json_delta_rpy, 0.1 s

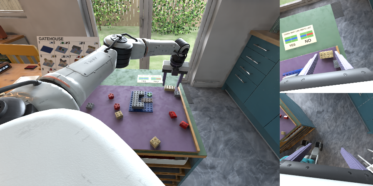R 360 -270 347, 0 0 -100, 0 -100 0, 128. L 669 380 55, 20 16 -97, 62 -79 0, 73. Base. Head 48 41. Camera 127 63 502, 51 56 -66, 74 -67 0

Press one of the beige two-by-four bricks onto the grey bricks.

{"left": {"position": {"x": 0.0, "y": 0.6, "z": -6.4}}}
